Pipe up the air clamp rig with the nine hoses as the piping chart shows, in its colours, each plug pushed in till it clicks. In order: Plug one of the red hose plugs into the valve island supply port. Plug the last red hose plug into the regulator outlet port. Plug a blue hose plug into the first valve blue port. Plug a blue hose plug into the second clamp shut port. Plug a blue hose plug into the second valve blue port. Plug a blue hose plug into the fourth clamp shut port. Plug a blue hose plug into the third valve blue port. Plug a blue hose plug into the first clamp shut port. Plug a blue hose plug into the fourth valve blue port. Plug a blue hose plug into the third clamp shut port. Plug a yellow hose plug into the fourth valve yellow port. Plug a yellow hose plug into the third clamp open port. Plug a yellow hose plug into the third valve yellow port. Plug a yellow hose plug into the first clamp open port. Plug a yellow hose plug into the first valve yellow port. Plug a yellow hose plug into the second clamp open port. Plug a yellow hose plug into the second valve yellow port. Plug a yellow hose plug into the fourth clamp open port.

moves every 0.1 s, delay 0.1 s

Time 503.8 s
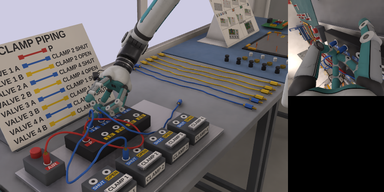C527 R466619459461561431592532477001t500490633i589471645m505508632r496504631l411471645e550507466

hold
Ri500500501
hold
R501507500
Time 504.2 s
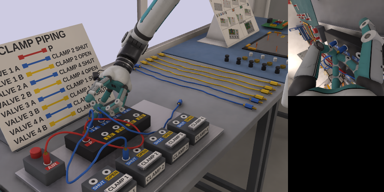C527 R466619459461561431592532477001t500490633i590471645m505508632r496504631l411471645e550507466

R501502500
R501498500i500500499
R501498500t500507493i506498496m497495495r503497496l494498497
Rt500499497i516495490m501501498r498504499l487496493
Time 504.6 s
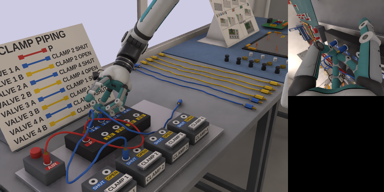C527 R466619459462562431592531477002t500490633i589471645m506508633r496504631l411471645e551506466

Rt500494499i517494489m504505500r495509501l482494489
Rt500493500i513496491r494510502
Rt500494501i510497492m503503501r495509502l488496491
Rt500498501i507498494m503502501r498504501l492497493
